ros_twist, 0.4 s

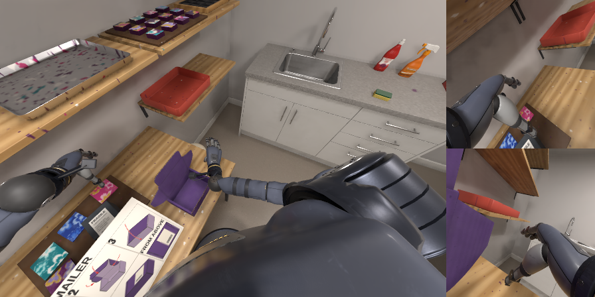R 547 -164 126, 74 -4 -67, 58 -48 66, 96, tips 15 -12 123, 21 106 124, 4 106 125, -13 107 122, -28 104 102. L 518 240 333, 19 -7 -98, -98 -7 -19, 96, tips 15 12 123, 23 -106 124, 6 -106 125, -10 -40 66, -21 -39 60. Base. Head -28 56. Camera 113 -33 798, 49 -26 -83, -47 -88 0

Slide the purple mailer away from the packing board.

right_twist: {linear: {x: 0.010, y: 0.038, z: -0.002}, angular: {x: 0.03, y: 0.01, z: 0.06}}
right_gripper: {position: 0.096}
right_thumb: {thumb_x: 0.000, thumb_y: 0.000, thumb_z: 0.000}
right_index: {index_x: 0.000, index_y: 0.000, index_z: 0.000}
right_middle: {middle_x: 0.000, middle_y: 0.000, middle_z: 0.000}
right_ring: {ring_x: 0.000, ring_y: 0.000, ring_z: 0.000}
right_little: {little_x: 0.000, little_y: 0.000, little_z: 0.000}
left_twist: {linear: {x: -0.006, y: 0.015, z: 0.000}, angular: {x: 0.00, y: 0.00, z: 0.04}}
left_gripper: {position: 0.096}
left_thumb: {thumb_x: 0.000, thumb_y: 0.000, thumb_z: 0.000}
left_index: {index_x: 0.000, index_y: 0.000, index_z: 0.000}
left_middle: {middle_x: 0.000, middle_y: 0.000, middle_z: 0.000}
left_ring: {ring_x: 0.000, ring_y: 0.000, ring_z: 0.000}
left_little: {little_x: 0.000, little_y: 0.000, little_z: 0.000}
cmd_vel: {linear: {x: 0.000, y: 0.000}, angular: {z: -0.045}}
head: {pan: 0.00, tilt: 0.00}
